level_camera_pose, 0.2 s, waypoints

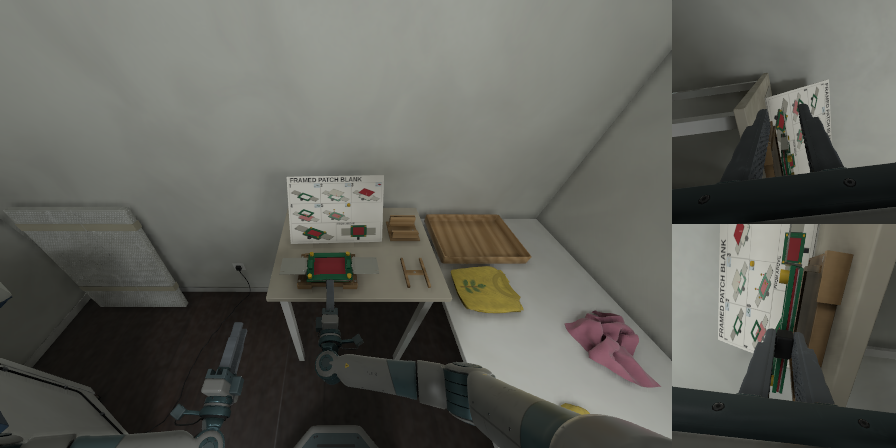R -19 728 450, -2 2 100, -1 100 -2, 19. L -287 705 285, 0 0 100, -1 -100 0, 35. Base. Head 0 43. Camera 869, 0 68 73, 100 0 0
R495682363498502600499600498019 L428676321500500600499400500035 B500500500 E500500

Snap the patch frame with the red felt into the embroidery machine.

R505677352498500600499600500000
